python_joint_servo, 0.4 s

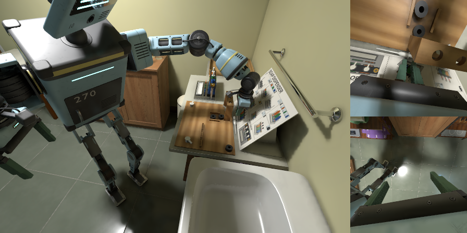R joints 120 70 -67 134 -73 99 -162, 363 -273 296, 10 12 -99, 75 -66 -1, 110. L joints -50 135 35 52 125 -67 28, 568 549 76, -9 6 -99, -55 83 10, 12. Torso joints 399. Base. Camera 823 -210 657, -54 54 -64, 72 70 -1
right.servo_j([2.098, 1.222, -1.163, 2.339, -1.277, 1.726, -2.831])
right.gripper.move(0.110)
left.servo_j([-0.869, 2.353, 0.604, 0.914, 2.178, -1.162, 0.494])
left.gripper.move(0.012)
torso.move(0.399)
base.move(0.000, 0.000, 0.000)

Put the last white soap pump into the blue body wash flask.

left.servo_j([-0.888, 2.355, 0.607, 0.908, 2.179, -1.146, 0.492])
